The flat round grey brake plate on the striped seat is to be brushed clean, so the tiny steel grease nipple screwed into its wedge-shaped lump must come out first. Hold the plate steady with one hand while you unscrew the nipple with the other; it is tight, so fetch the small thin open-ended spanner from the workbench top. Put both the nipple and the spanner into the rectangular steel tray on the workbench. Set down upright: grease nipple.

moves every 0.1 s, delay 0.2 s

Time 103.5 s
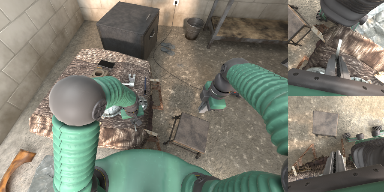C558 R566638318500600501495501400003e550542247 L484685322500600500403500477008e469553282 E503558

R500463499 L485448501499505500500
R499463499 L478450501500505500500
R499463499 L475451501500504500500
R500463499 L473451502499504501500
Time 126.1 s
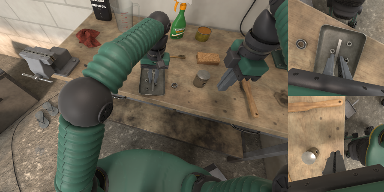C558 R567595318500600500494500400003e546541245 L510625351500600500400500507013e472554282 E503558

hold
L499485499
L498469499
L493457497
L486456494
L472464489
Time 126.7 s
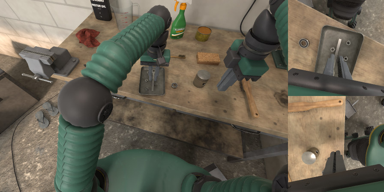C558 R567595318500600500494500400003e546541244 L510619350500600500400500507013e472554282 E503558

R496499500 L460476485
R484500504500501500500 L453483482
R470502510500503500500 L452485482
R459504515501504500500 L452486482
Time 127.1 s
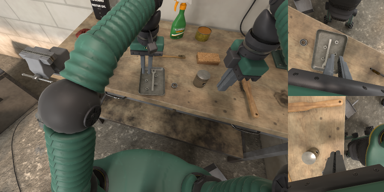C558 R566595318500600500494500400003e546541244 L499605347500600500400500507013e466550276 E503558

R454505518501505500500 L452486482
R451505519501505500500 L452485482
R451505519500505501500 L452485482
R451505519500505501500 L453486482
